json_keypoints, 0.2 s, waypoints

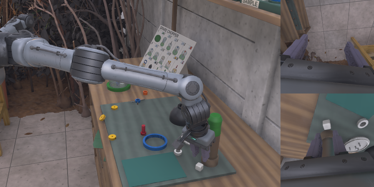R -119 -864 79, 23 -20 -95, 65 76 0, 29. L 666 -11 140, 0 0 -100, 0 100 0, 94. Base. Camera -934 -679 716, 89 2 -45, 3 -100 0
{"right": {"points": [-146.9, -839.6, 193.6, -135.0, -882.3, 79.4, -103.0, -844.9, 79.4]}, "left": {"points": [666.0, -11.3, 260.3, 666.0, 45.7, 140.3, 666.0, -68.3, 140.3]}, "base": [0.0, 0.0, 0.000]}

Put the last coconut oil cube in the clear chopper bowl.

{"right": {"points": [-148.2, -838.7, 168.4, -135.4, -881.2, 54.2, -104.2, -843.2, 54.1]}, "left": {"points": [666.0, -11.1, 260.4, 666.0, 45.9, 140.4, 666.0, -68.1, 140.4]}, "base": [0.1, 0.1, 0.000]}
